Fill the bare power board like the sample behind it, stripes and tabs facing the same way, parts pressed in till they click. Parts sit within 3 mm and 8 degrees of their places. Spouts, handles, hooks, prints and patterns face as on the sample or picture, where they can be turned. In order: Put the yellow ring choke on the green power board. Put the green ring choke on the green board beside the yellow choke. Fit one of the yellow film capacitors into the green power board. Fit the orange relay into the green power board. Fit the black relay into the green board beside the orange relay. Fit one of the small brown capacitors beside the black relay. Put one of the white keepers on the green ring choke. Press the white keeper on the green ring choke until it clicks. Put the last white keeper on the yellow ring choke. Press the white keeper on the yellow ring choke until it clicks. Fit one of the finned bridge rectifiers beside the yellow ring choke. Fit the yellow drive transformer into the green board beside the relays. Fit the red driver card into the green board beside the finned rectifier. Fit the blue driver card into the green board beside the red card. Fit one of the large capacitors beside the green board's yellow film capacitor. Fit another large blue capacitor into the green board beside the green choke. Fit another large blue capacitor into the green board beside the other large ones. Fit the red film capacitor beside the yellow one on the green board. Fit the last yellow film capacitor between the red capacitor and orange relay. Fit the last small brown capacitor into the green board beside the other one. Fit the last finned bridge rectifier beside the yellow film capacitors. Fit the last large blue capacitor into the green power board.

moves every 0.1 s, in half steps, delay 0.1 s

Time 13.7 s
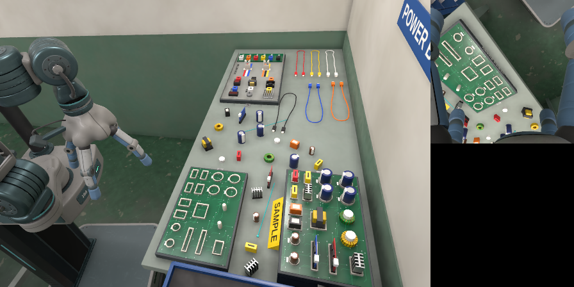C543 R421609364500600500506500600160t500407658i593500658m500593658r407500658e353553358

hold
R500494500
R500480500e500482500
R500464500e500464500
R500452500e499454498
R500452500e500454500
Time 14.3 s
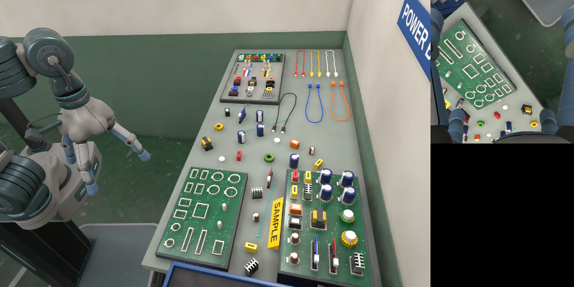C543 R421604364500600500506500600160t500407658i593500658m500593658r407500658e353549357

R500460500e500458503
R501478502e500476503
Re501492502
hold
hold
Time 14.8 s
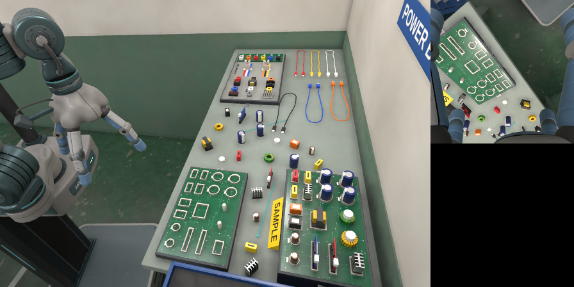C543 R421597364500600500506500600160t500407658i593500658m500593658r407500658e353541358

hold
B501500501
B504500507
R500500500 B509500517
B516500530
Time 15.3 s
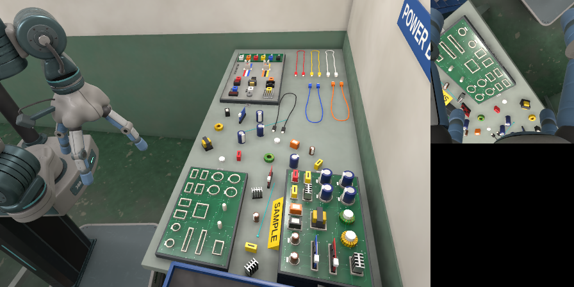C543 R423597365500600500505500600160t500407658i593500658m500593658r407500658e354541358

B522501541
B527501551
R503500503 B532502558
B536502564
B539503570
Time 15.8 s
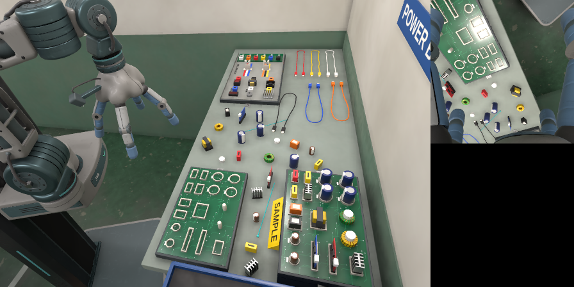C543 R441597384500600500487500599160t500407658i593500658m500593658r407500658e372541363

B542503574
B543503576
B543503575
B542503575
B540503572
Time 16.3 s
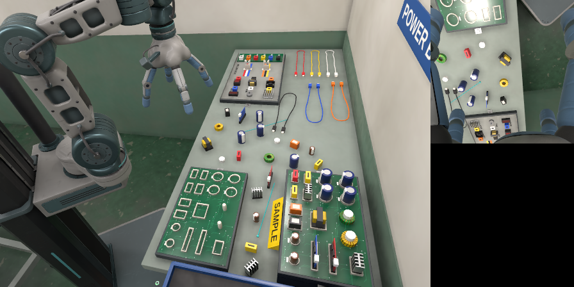C543 R463597419500600500459500591160t500407658i593500658m500593658r407500658e402541380

B537503567
B534502559
B530502551
B525502543
B519501533
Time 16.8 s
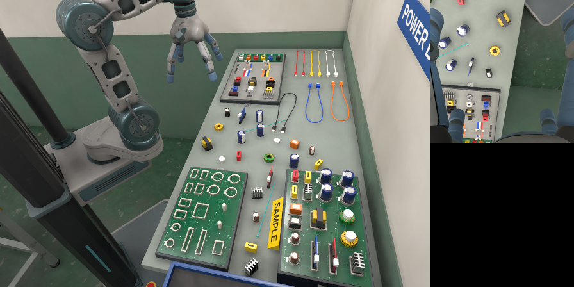C543 R472597452500600500439500579160t500407658i593500658m500593658r407500658e424541400

B512501521
R499500496 B506501511
R499500496
hold
hold
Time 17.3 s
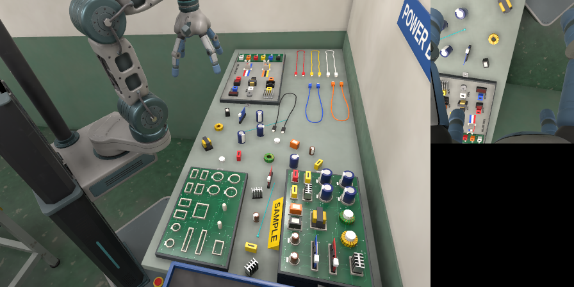C543 R473597460500600500434500575160t500407658i593500658m500593658r407500658e429541408

hold
R508506501t500507500i493500500m500493500r507500500e474506519 B500500500
R507516499t500512500i488500500m500488500r512500500e440516544
R495524504t500511500i489500500m500489500r511500500e426522558
R491520502t500511499i489500499m500489499r511500499e433522557
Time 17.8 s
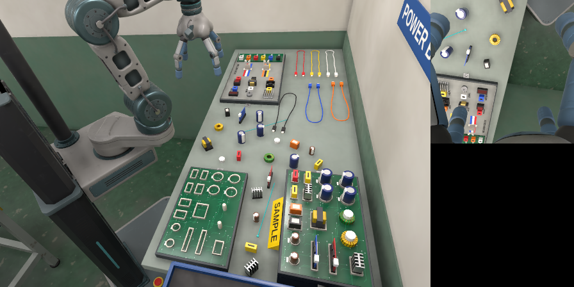C543 R474601460499600500434499576150t500416658i585500658m500585658r415500658e423542411

R493520498t500511500i489500500m500489500r511500500e445518553
R494554499t500511500i489500500m500489500r511500500e463512533
R497596500t500512500i489500500m500489500r511500500
R505624503t500511500i489500500m500489500r511500500
R510632512t500512500i489500500m500489500r511500500
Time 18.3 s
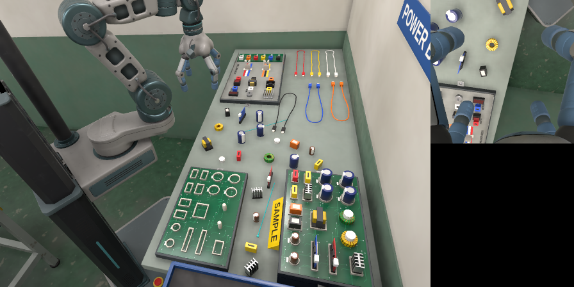C543 R473617460499600500434499575116t500433658i569500658m500569658r431500658e412546422

R518628524t500512500i489500500m500489500r511500500
R525618534t500512500i489500500m500489500r511500500
R528600537t500512500i488500500m500488500r512500500
R525580537500498497500t500512500i488500500m500488500r512500500
R519558526t500512500i488500500m500488500r512500500
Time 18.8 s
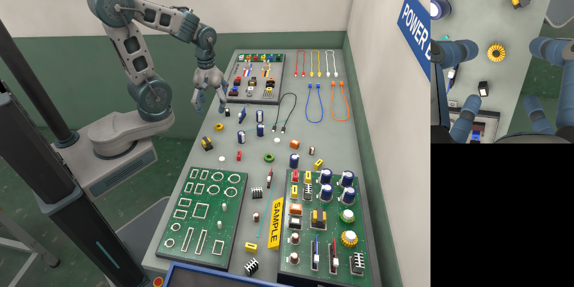C543 R479648467499600499434500575081t500452658i552500658m500552658r448500658e428541433

R511542514t500512500i487500500m500487500r513500500
R504522505t500506500i487500500m500487500r513500500
Rt500505500i494500500m500494500r506500500
R500500500i494500500m500494500r506500500
Rt500507498i491500497m500491497r509500497
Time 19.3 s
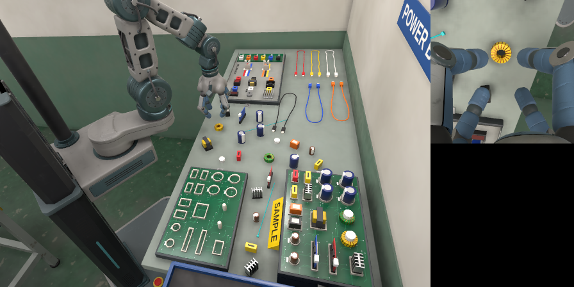C543 R481655470500600500434500575053t500465658i537500658m500537658r463500658e437541440

R500502500t500501500i497500500m500497500r503500500
R500516500t500499500
R502534499
R502546499
R502550499i501500500m500501500r499500500
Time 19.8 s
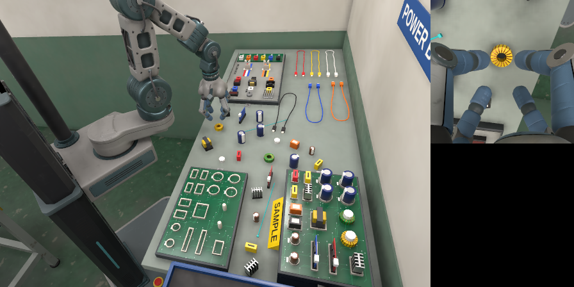C543 R481660470500600500434500575048t500467657i533500658m500533658r467500658e440541442

R500550500
R500548500
R500540500
R500528500
R500514500
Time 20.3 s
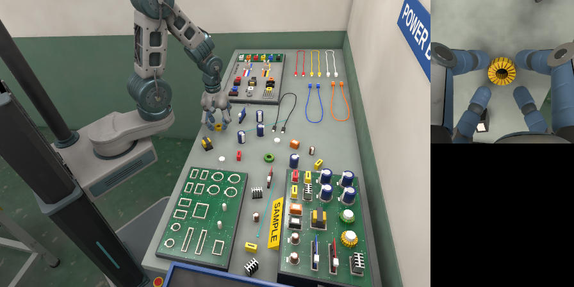C543 R481672470500600500434500575049t500466657i534500658m500534658r466500658e451544449

hold
hold
hold
R500502500
R500506500
R500510500
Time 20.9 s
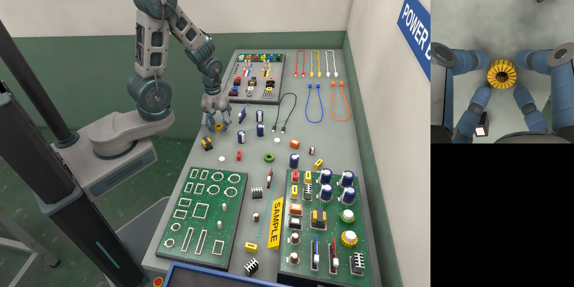C543 R481674470500600500434500575049t500466657i534500658m500534658r466500658e453545450

R500510500
R500510500
R500508500
R500500500
hold
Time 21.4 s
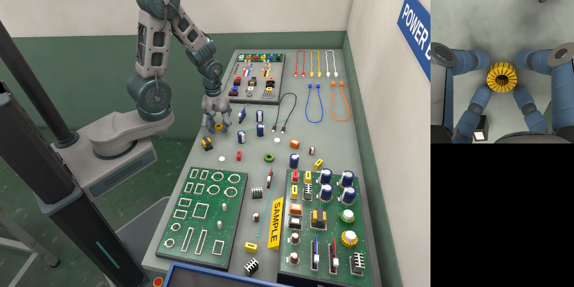C543 R481676470500600500434500575048t500466657i534500657m500534657r466500658e454546452

hold
hold
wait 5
Rt500512500i488500500m500488500r512500500
Rt500502500i496500499m500496499r504500499
R500500500t500507497i488500496m500488496r512500496
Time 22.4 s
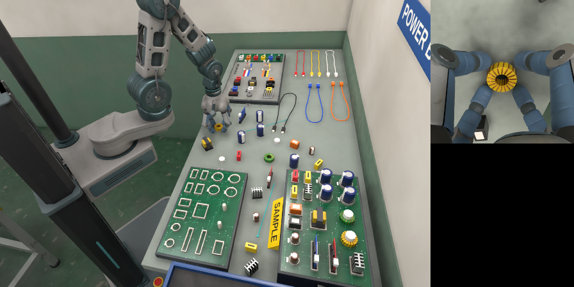C543 R481675470500600500434500575038t500472658i529500658m500529658r471500658e454546451

Rt500512495i481500492m500481492r519500492
Rt500515494i478500490m500478490r522500490
Ri480500491r520500491
R500488500m500481491
R500466497
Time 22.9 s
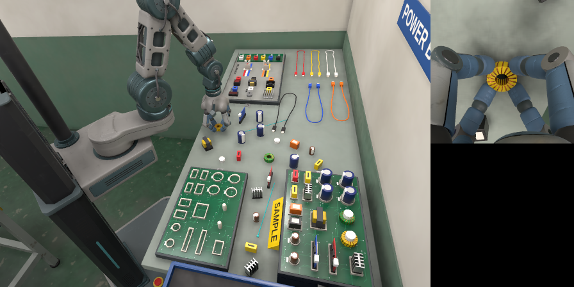C543 R481675470500600500434500575030t500475656i524500656m500524656r476500656e454546452

R500444482500504500500
R500426453500512500500e440478412
R501428422500522500500e445484377
R501446391501532502500e458492364
R501466375501542502500e466498373
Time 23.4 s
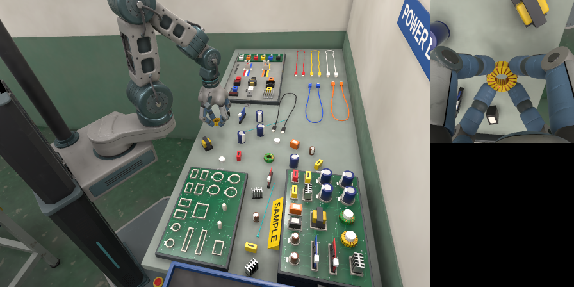C543 R481659458501600500443501582030t500475656i524500656m500524656r476500656e442541434

R500482368501548502500e470500390
R500492368500552500500e472500409
R500498368498554501500e475500422
R500500368498556501500e477502428
R500500368500558500500e478502430
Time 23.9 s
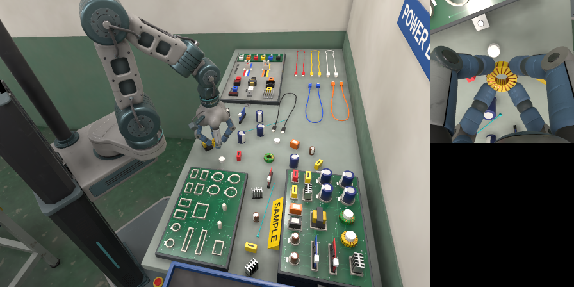C543 R481656423500600500485500599030t500475656i524500656m500524656r476500656e433541406

R499500366500558500500e479504434
R499500366500558500500e482506440
R500500368500556500500e487508449
R500498368498554501500e493506457
R500500371498550501500
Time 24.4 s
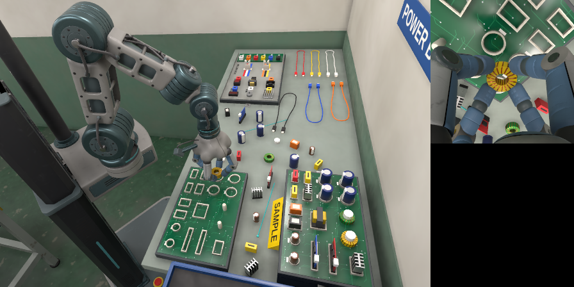C543 R481656387500600501538499593030t500475656i524500656m500524656r476500656e428542389

R499500376499544498500
R501500391499536498500
R500500409499528498500
R501500432497520500500
R501498450498514501500
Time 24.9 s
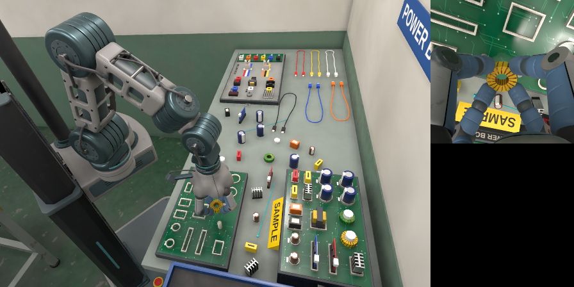C543 R481656358500600501567499574030t500475656i524500656m500524656r476500656e429544379

R500498472
R501500489499502498500
hold
hold
hold
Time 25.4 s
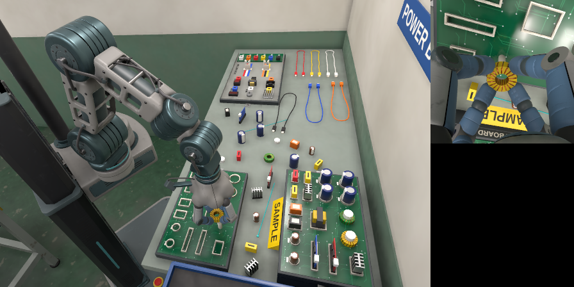C543 R481656353500600500570500571030t500475656i524500656m500524656r476500656e430545376

R503512500
R506524501
R506526501
R503518500
R500508500
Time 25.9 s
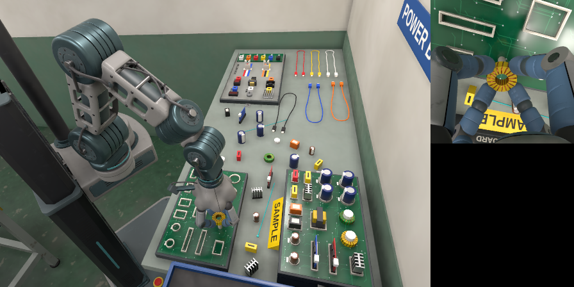C543 R482661353500600500570500571030t500475656i524500656m500524656r476500656e433546375

R500502500
hold
hold
R500508500
R500518500
R500522500
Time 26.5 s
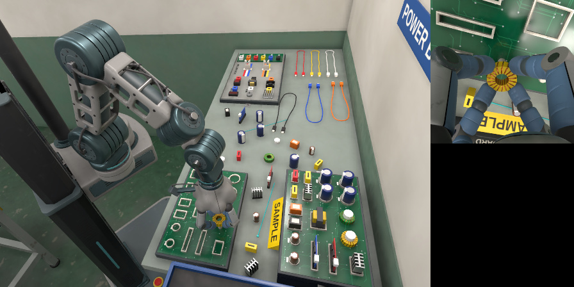C543 R482663353500600500570500571030t500475656i524500656m500524656r476500656e434547375

R500522500
R498522501
R500520500
R500518500
R500516500
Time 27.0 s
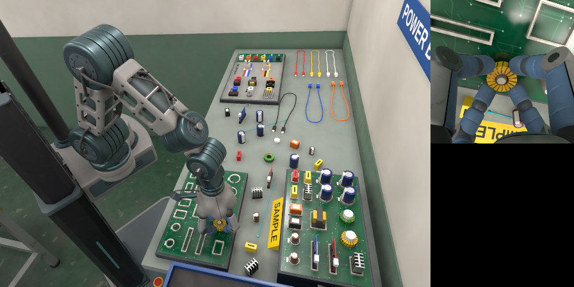C543 R482668353500600500570500571030t500475656i524500656m500524656r476500656e438549373

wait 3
Rt500506498i490500496m500491496r510500496
Rt500500501i500500501m500501500r499500500
R500500500t500498500i502500500m500502500r498500500
R501496502t500496500i504500500m500504500r496500500
R501478504t500496499i504500499m500504500r496500500
R509458514
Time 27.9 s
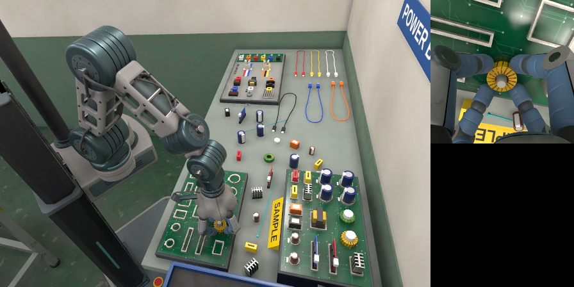C543 R482669353500600500570500571035t500472656i527500657m500526656r473500656e439549373

R527450542500502500500t500498500i503500500m500503500r497500500
R549456576t500497501i504500501m500504501r497500501
R564472600501502502500r497500501e526498544
R570488611501504502500t500498501i503500501m500503501e541504544
R571498612
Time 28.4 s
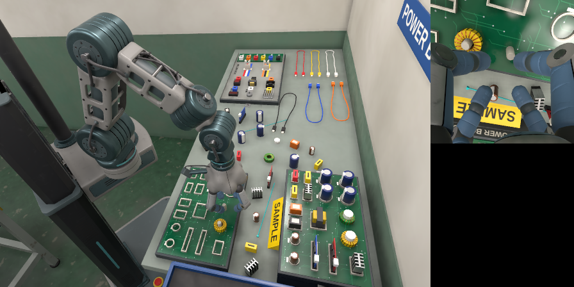C543 R493659370500600500571500570045t500468657i532500657m500532657r468500657e441547384

R574500612500502500500r499500500
R573500614500504500500t500499500r499500500
R571500612
R569500609502502499500
R564500600502502499500
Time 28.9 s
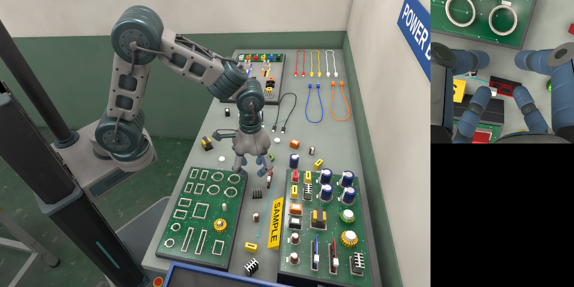C543 R513659400500600500574501568048t500466657i533500657m500533657r466500657e457550399

R556500584500504500500
R544502570
R532506549
R518510529
R509508514
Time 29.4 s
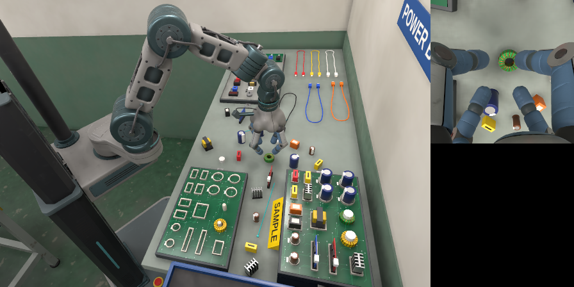C543 R524659418499600500575501566048t500466657i533500657m500533657r466500657e466553408

R503504503
hold
R499500498
R500504500
R501522502
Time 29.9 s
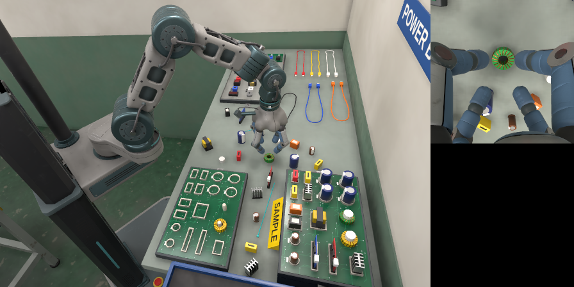C543 R525660420500600500575500566048t500466657i533500657m500533657r466500657e467554409

R503544500e519522498
R503558500
R502558499
R501546502
R501532502
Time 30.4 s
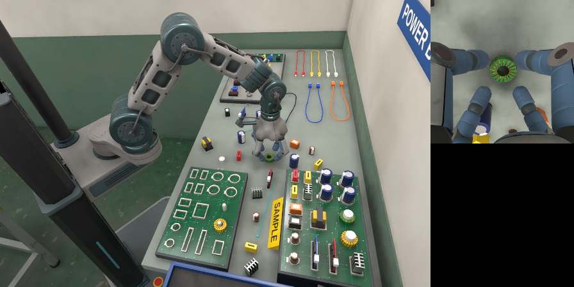C543 R526673420499600500575501566048t500466657i533500657m500533657r466500657e474560410

R500516500
hold
hold
Rt500511500i489500500m500489500r511500500
hold
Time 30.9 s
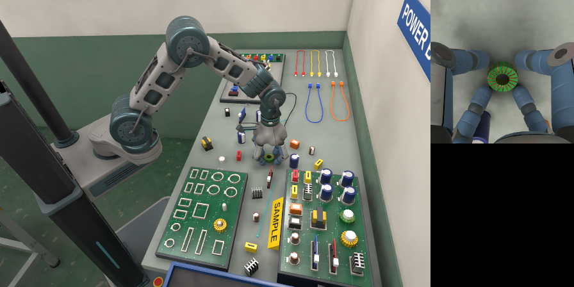C543 R526676420500600500575500566048t500466657i533500657m500533657r467500657e475561410

R500502500500500500500t500506500i495500500m500495500r505500500
Rt500505498i492500497m500492497r508500497
Rt500509495i484500493m500485493r515500493
Rt500513494i479500490m500479490r520500490
R499490498
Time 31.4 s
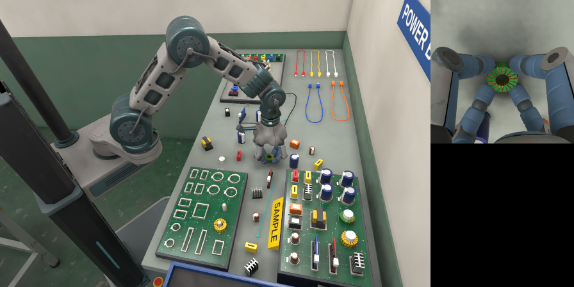C543 R526676420500600500575500566030t500475656i525500657m500525657r476500657e475561410

R499472498t500511495
R490450488m500481491
R473432468500502500500
R456434440500506500500
R438450419500508500500
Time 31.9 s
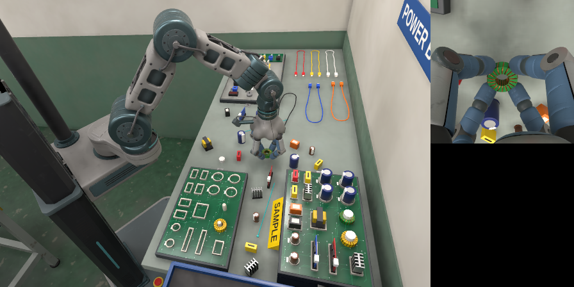C543 R523664415500600500576500565030t500476656i525500657m500524657r476500656e468556407

R428470406501510502500
R426484403501512502500
R426494400500512500500
R426498400498512501500
R427500405498510501500
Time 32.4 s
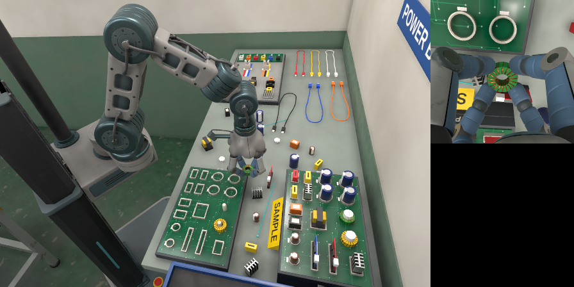C543 R503659390501600500582499558030t500476656i525500657m500524657r476500656e450547393

R433500412498510501500e446494456
R441500425500508503500
R451502437501506502500
R465508454500504500500
R480516472
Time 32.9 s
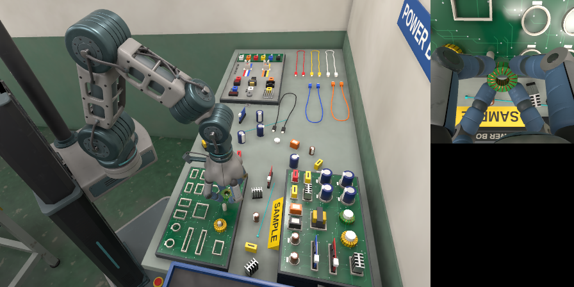C543 R487659370500600501586500551030t500476656i524500657m500524657r476500656e436545383

R491516486
hold
hold
hold
R498512501
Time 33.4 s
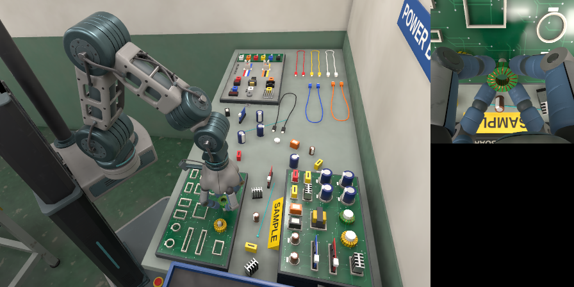C543 R486662367500600500586500551030t500476656i524500657m500524657r476500656e436545381

R498524501
R500528500
R500526500
R500524500
R500522500
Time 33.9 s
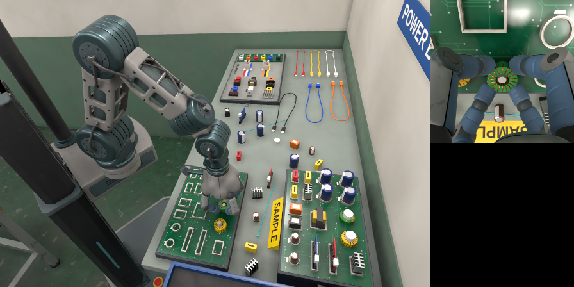C543 R485668367500600500586500551030t500476656i524500657m500524657r476500656e440547380

hold
R500504500
hold
R500502500
Rt500509496i486500493m500486493r514500493
Rt500503499i495500498m500495498r505500498
R500500500t500499500i501500500m500501500r499500500
Rt500497500i503500500m500503500r497500500
R498496501t500495500i505500500m500505500r495500500
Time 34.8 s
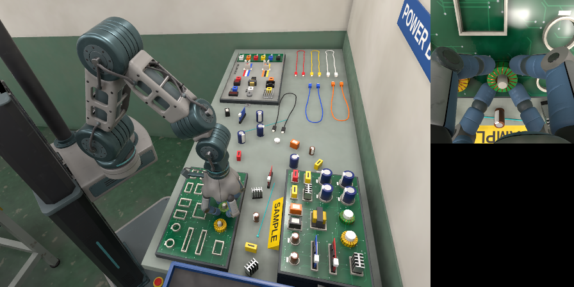C543 R485670367500600500586500551032t500474657i526500657m500526657r474500657e442548379

R500478503
R505460509r497500500
R521446532t500498500i503500500m500503500r497500500
R538442559500498500500t500498501i502500501r498500501
R558454580500494500500m500502501r498500501
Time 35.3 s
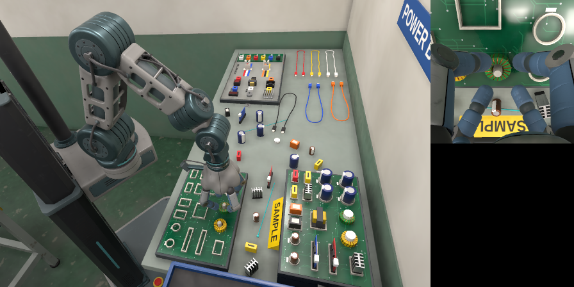C543 R487662370500600500586500551042t500470657i530500657m500530657r470500657e438545382

R571470589501492502500i501500501
R582486590501492502500i501500500
R591496586500490500500
R599500576500490500500e577528537
R607500567500490500500e582536534
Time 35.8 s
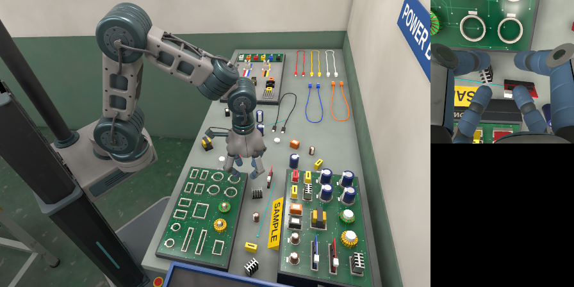C543 R507655392500600500582500557045t500468658i532500658m500532658r468500658e449546394

R611500556500488500500
R615500545500488497500
R620500533500490497500
R623500521500490497500
R617502510500492497500
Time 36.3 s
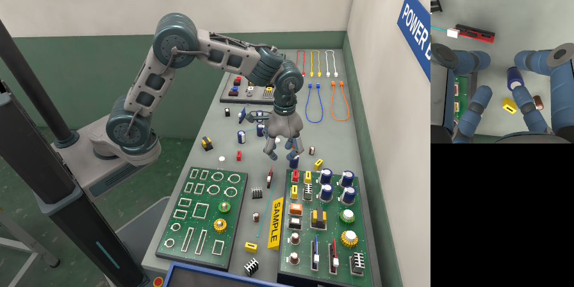C543 R537655406499600500576501565045t500468658i533500657m500532658r468500658e472558403

R608504502500494497500
R588508497499496498500
R570516494499496498500
R543524496
R520524496t500499500
